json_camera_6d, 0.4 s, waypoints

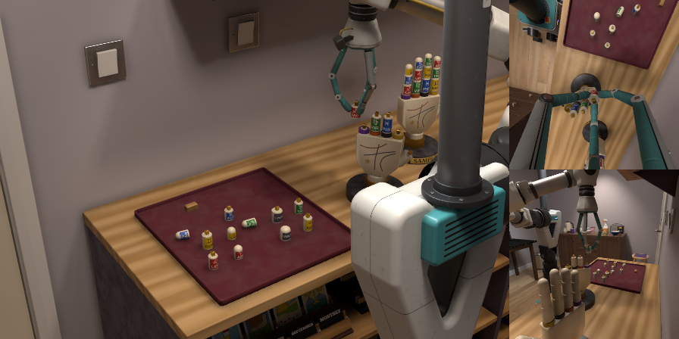R 224 -137 1529, 1 87 49, -33 -46 82, 15, tips 0 -15 198, 13 7 199, -11 7 199. Base. Camera 873, -1 -87 -49
{"arm": {"position": [0.224, -0.137, 1.529], "rotation": [-0.945, 0.169, -0.280, -0.327, -0.461, 0.825], "gripper": 0.015, "thumb": [0.000, -0.015, 0.198], "index": [0.013, 0.007, 0.199], "middle": [-0.011, 0.007, 0.199]}, "base": [0.000, 0.000, 0.000]}

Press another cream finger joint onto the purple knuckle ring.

{"arm": {"position": [0.252, -0.154, 1.559], "rotation": [-0.971, 0.132, -0.202, -0.241, -0.478, 0.845], "gripper": 0.000, "thumb": [0.000, -0.003, 0.195], "index": [-0.003, -0.003, 0.192], "middle": [0.005, -0.002, 0.192]}, "base": [0.000, 0.000, 0.000]}
